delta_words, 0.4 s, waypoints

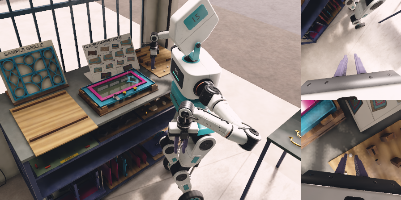R 65 1078 1834, 0 100 0, 0 0 100, 29. L 183 956 838, 0 100 0, 100 0 4, 27. Base. Camera 1123, 3 61 79, 100 -4 0

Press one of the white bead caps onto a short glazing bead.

R down 14 tipaway 0 L right 0 B500500500
